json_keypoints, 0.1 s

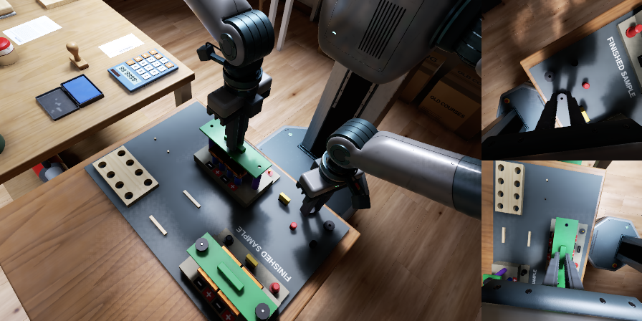R 522 -19 143, 0 0 -100, -100 -4 0, 13. L 449 190 25, 0 0 -100, 95 -31 0, 23. Camera 825 264 662, -44 -37 -82, -73 68 8
{"right": {"points": [521.6, -18.9, 262.7, 538.2, -18.5, 142.7, 505.2, -19.7, 142.7]}, "left": {"points": [448.7, 190.7, 145.2, 469.6, 183.8, 25.3, 428.5, 197.2, 25.2]}}

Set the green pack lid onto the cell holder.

{"right": {"points": [521.5, -18.2, 255.9, 531.6, -18.1, 135.9, 511.6, -18.8, 135.9]}, "left": {"points": [448.6, 190.7, 145.3, 458.6, 187.5, 25.3, 439.4, 193.7, 25.2]}}
